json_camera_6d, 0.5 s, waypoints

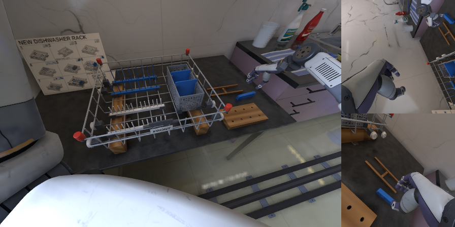R 451 -159 640, 0 62 78, -44 -70 56, 36, tips 15 21 124, 21 73 125, 4 72 125, -13 73 121, -28 75 109. L 134 -274 153, -54 -21 82, -76 55 -36, 20, tips 15 -22 124, 15 -71 126, 7 -44 74, -10 -40 66, -21 -39 60. Base. Camera 514, 0 -62 -79
{"right": {"position": [0.451, -0.159, 0.640], "rotation": [-0.896, 0.345, -0.279, -0.443, -0.702, 0.558], "gripper": 0.036, "thumb": [0.015, 0.021, 0.124], "index": [0.021, 0.073, 0.125], "middle": [0.004, 0.072, 0.125], "ring": [-0.013, 0.073, 0.121], "little": [-0.028, 0.075, 0.109]}, "left": {"position": [0.134, -0.274, 0.153], "rotation": [0.374, 0.809, 0.454, -0.755, 0.550, -0.357], "gripper": 0.020, "thumb": [0.015, -0.022, 0.124], "index": [0.015, -0.071, 0.126], "middle": [0.007, -0.044, 0.074], "ring": [-0.010, -0.040, 0.066], "little": [-0.021, -0.039, 0.060]}, "base": [0.000, 0.000, 0.000]}

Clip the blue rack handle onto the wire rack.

{"right": {"position": [0.461, -0.149, 0.670], "rotation": [-0.909, 0.329, -0.256, -0.417, -0.711, 0.567], "gripper": 0.036, "thumb": [0.015, 0.021, 0.124], "index": [0.021, 0.073, 0.125], "middle": [0.004, 0.072, 0.125], "ring": [-0.013, 0.073, 0.122], "little": [-0.028, 0.075, 0.109]}, "left": {"position": [0.134, -0.274, 0.153], "rotation": [0.374, 0.809, 0.454, -0.755, 0.550, -0.357], "gripper": 0.019, "thumb": [0.015, -0.023, 0.124], "index": [0.015, -0.071, 0.126], "middle": [0.007, -0.043, 0.074], "ring": [-0.010, -0.040, 0.066], "little": [-0.021, -0.039, 0.059]}, "base": [0.000, 0.000, 0.000]}
